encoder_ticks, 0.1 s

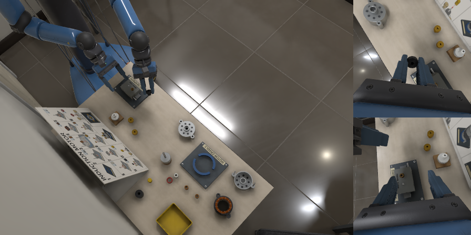R joints -21 -11 108 -20 -59 -150, 495 -129 905, 67 -6 -74, -9 -100 0, 70. L joints -24 23 69 13 -59 156, 628 -70 909, 42 -39 -82, -70 -72 -2, 23. Torso joints 771. Base. Camera 1220 -384 2146, -31 22 -92, 74 67 -9
1814,1919,3274,1822,1378,343,70,1778,2312,2835,2191,1371,3825,23,771,0,0,2048

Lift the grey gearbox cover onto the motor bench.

1788,1966,3187,1811,1414,362,70,1810,2317,2778,2272,1512,3759,15,771,0,0,2048
